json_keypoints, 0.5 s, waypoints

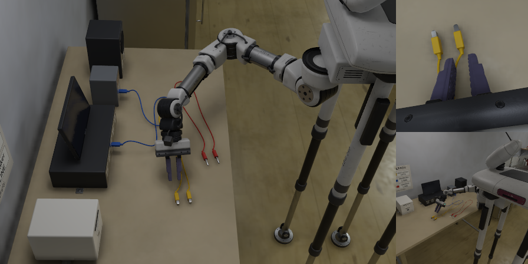R 688 169 55, -8 61 -79, 99 13 0, 19. Base. Camera 689 1177 1304, -5 -70 -72, -100 2 4
{"arm": {"points": [697.6, 96.0, 149.7, 669.0, 166.4, 54.9, 707.2, 171.6, 55.1]}, "base": [0.0, 0.0, 0.000]}

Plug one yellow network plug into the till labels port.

{"arm": {"points": [645.6, 138.7, 117.7, 649.5, 210.0, 19.4, 685.2, 216.1, 32.8]}}
